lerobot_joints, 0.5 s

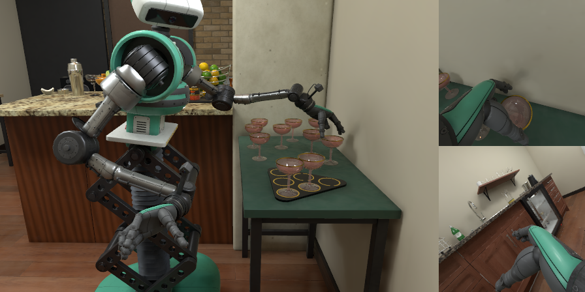R joints -41 8 15 120 113 98 3, 119 -543 77, 31 -93 -20, -92 -34 17, 96, tips 15 -12 123, 21 106 124, 4 106 125, -13 107 122, -28 104 102. L joints 53 31 -43 81 24 -61 81, 690 174 128, 29 -41 -86, -82 -58 0, 96, tips 15 13 123, 24 -106 124, 6 -106 125, -10 -40 66, -21 -39 60. Torso joints 239. Base. Camera 271 -1140 465, -3 96 -28, 100 3 -1
{"right_j1.pos": -41.1, "right_j2.pos": 8.1, "right_j3.pos": 14.5, "right_j4.pos": 119.8, "right_j5.pos": 112.8, "right_j6.pos": 98.0, "right_j7.pos": 2.5, "right_grip.pos": 100, "right_thumb_x.pos": 14.9, "right_thumb_y.pos": -12.1, "right_thumb_z.pos": 123.1, "right_index_x.pos": 21.1, "right_index_y.pos": 105.6, "right_index_z.pos": 124.2, "right_middle_x.pos": 3.9, "right_middle_y.pos": 106.3, "right_middle_z.pos": 125.3, "right_ring_x.pos": -12.6, "right_ring_y.pos": 106.7, "right_ring_z.pos": 121.6, "right_little_x.pos": -28.1, "right_little_y.pos": 104.4, "right_little_z.pos": 102.2, "left_j1.pos": 53.1, "left_j2.pos": 30.7, "left_j3.pos": -43.4, "left_j4.pos": 81.1, "left_j5.pos": 23.7, "left_j6.pos": -61.5, "left_j7.pos": 80.9, "left_grip.pos": 100, "left_thumb_x.pos": 15.1, "left_thumb_y.pos": 12.5, "left_thumb_z.pos": 122.9, "left_index_x.pos": 24.1, "left_index_y.pos": -106.2, "left_index_z.pos": 124.1, "left_middle_x.pos": 6.3, "left_middle_y.pos": -106.2, "left_middle_z.pos": 125.0, "left_ring_x.pos": -10.1, "left_ring_y.pos": -39.9, "left_ring_z.pos": 65.9, "left_little_x.pos": -21.1, "left_little_y.pos": -39.4, "left_little_z.pos": 59.5, "t1.pos": 239.2, "forward.pos": 0.0, "left.pos": 0.0, "turn_left.pos": 0.0}

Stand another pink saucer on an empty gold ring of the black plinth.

{"right_j1.pos": -41.1, "right_j2.pos": 8.1, "right_j3.pos": 14.5, "right_j4.pos": 119.8, "right_j5.pos": 112.8, "right_j6.pos": 98.0, "right_j7.pos": 2.5, "right_grip.pos": 100, "right_thumb_x.pos": 14.9, "right_thumb_y.pos": -12.0, "right_thumb_z.pos": 123.1, "right_index_x.pos": 21.1, "right_index_y.pos": 105.6, "right_index_z.pos": 124.2, "right_middle_x.pos": 3.9, "right_middle_y.pos": 106.3, "right_middle_z.pos": 125.3, "right_ring_x.pos": -12.6, "right_ring_y.pos": 106.7, "right_ring_z.pos": 121.6, "right_little_x.pos": -28.1, "right_little_y.pos": 104.3, "right_little_z.pos": 102.2, "left_j1.pos": 51.5, "left_j2.pos": 29.9, "left_j3.pos": -43.7, "left_j4.pos": 79.2, "left_j5.pos": 22.2, "left_j6.pos": -58.8, "left_j7.pos": 81.3, "left_grip.pos": 79, "left_thumb_x.pos": 15.2, "left_thumb_y.pos": -1.0, "left_thumb_z.pos": 124.0, "left_index_x.pos": 24.1, "left_index_y.pos": -91.7, "left_index_z.pos": 125.3, "left_middle_x.pos": 6.3, "left_middle_y.pos": -90.9, "left_middle_z.pos": 125.0, "left_ring_x.pos": -10.2, "left_ring_y.pos": -39.9, "left_ring_z.pos": 65.9, "left_little_x.pos": -20.8, "left_little_y.pos": -39.5, "left_little_z.pos": 59.6, "t1.pos": 239.2, "forward.pos": 0.1, "left.pos": -0.1, "turn_left.pos": 0.0}
